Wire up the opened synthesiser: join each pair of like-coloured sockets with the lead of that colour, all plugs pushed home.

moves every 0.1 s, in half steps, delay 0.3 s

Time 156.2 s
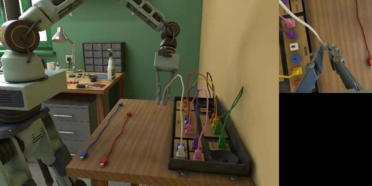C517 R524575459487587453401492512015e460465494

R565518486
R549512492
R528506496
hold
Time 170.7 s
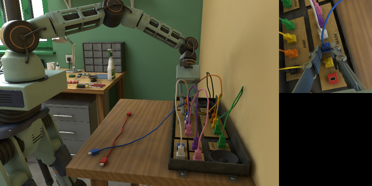C517 R548585461494582443401503515024e474493495

R476462519497474464500
R452464522500468468500
R434472518499468480500
R423484514499470494500
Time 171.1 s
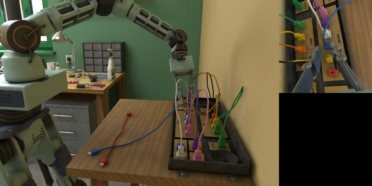C517 R547577464512581442402518505024e464481503

R418488506497470506500
R419490480492464529500
R422490453488460552500
R431492432488456566500
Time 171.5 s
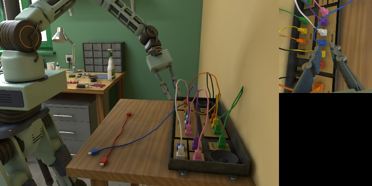C517 R533571468535578448406530482024e441464511

R438492423489454574500
R439492419494452577500
R439492419500452577500
R437490417504452578500
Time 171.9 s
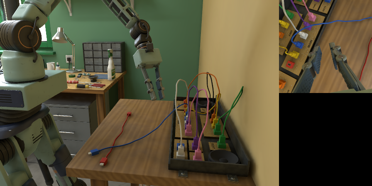C517 R516569457519585451413492451024e438450499

R437490419510452577500
R440492421516452577500
R437494419520452576500
R438496421523454574500
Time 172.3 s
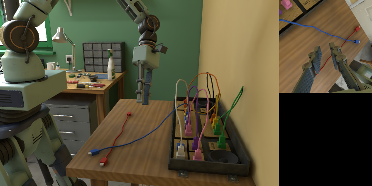C517 R502568440487587452453452426024e448444479

R438502423529456573500
R443520431533460566500
R448540440534464560500
R458560457530470547500
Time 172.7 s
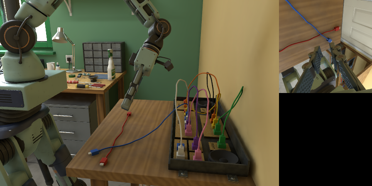C517 R488566423456578456510456411024e458447465

R470572472526476533500
R480568484519482522500
R489552491512488513500
R496530499507494505500
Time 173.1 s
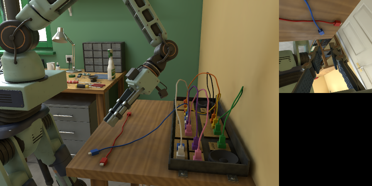C517 R478576412437566460544489411024e470457454

hold
hold
hold
hold
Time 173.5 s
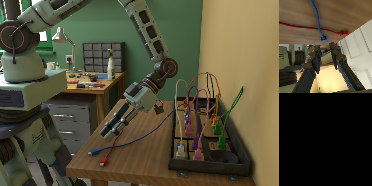C517 R476586410433563461551501414024e477466451

R487516492495500507500
R474530485492498513500
R472534485492498513500
R476528487495500507500
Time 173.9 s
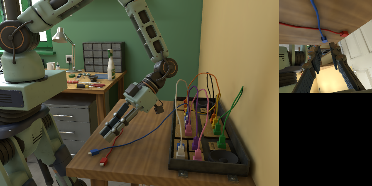C517 R476586410434563461551500414024e477466451

R480524488
R483520490
R491512493
R498504498500500500476
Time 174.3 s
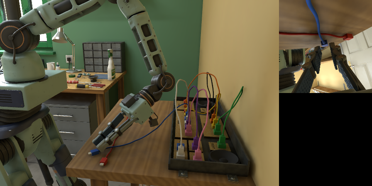C517 R470592407429556457552500414024e481475452

hold
hold
hold
hold
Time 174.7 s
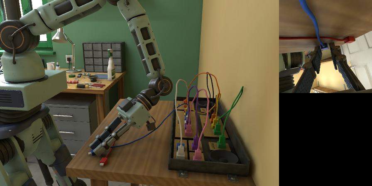C517 R468594406429556457551500414020e482476452

hold
hold
hold
R500476500513496494500
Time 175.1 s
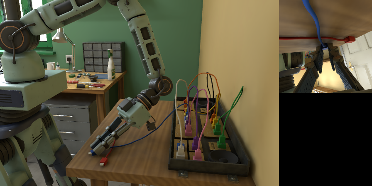C517 R468594406429556457552500414015e482476452

R500454500529492488500
R506440499542492483500
R514442498548490482500
R530454496550488480500
R542468497549484476500
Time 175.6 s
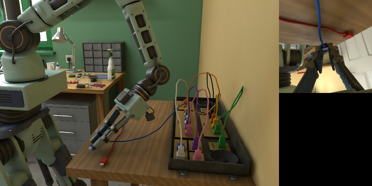C517 R468588406434566463555509417015e478467448

R552484495547484474500
R558492495547482474500
R560494494547482472500
R562494496545482470500
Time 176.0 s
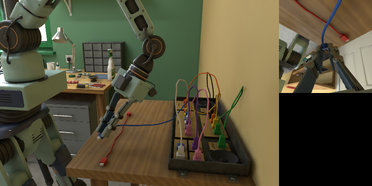C517 R475579406450585485566527430015e463450434

R562492496542482466500
R562494496542482464500
R560494494542480464500
R560494494540480463500
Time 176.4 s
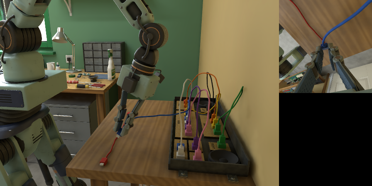C517 R488578405469594511581532450015e455447420

R562494494537482461500
R564494494535482461500
R574500493532484464500
R584508491527490470500
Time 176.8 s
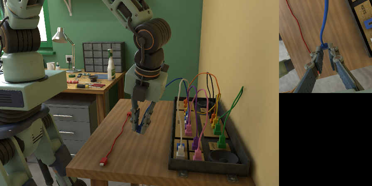C517 R502577404491593536594520471015e448451404

R583516489514496482500
R575520488
R562516492500500498500
R546512494
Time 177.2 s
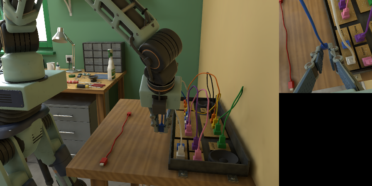C517 R518577402507583555599502483015e447463389

R526506495
hold
hold
hold
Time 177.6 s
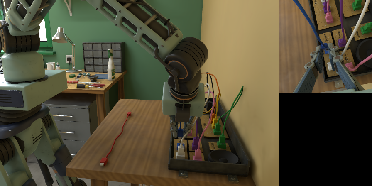C517 R530581400508583555599501484015e455474387

hold
hold
hold
hold
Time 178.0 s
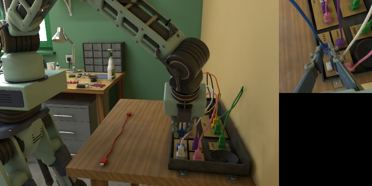C517 R531581400509583555599501483015e455474387

hold
hold
hold
hold
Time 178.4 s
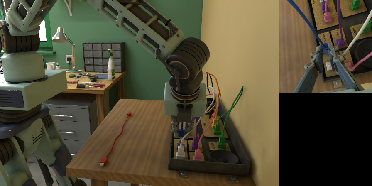C517 R531581400509583555599501483015e455474387

R498510502
R496520502
R498522500
R500518500500500498500
R500514500
R498514500
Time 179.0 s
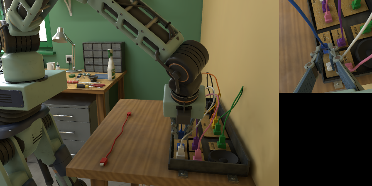C517 R530583400509583555599501484015e456475387

R500514498
R500514500
R500518500
R500522500
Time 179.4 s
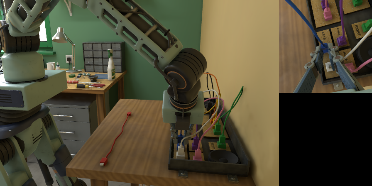C517 R530586400509583555599500484015e456477386

R500526500
R500528500
R498528500498500502500
R498530500
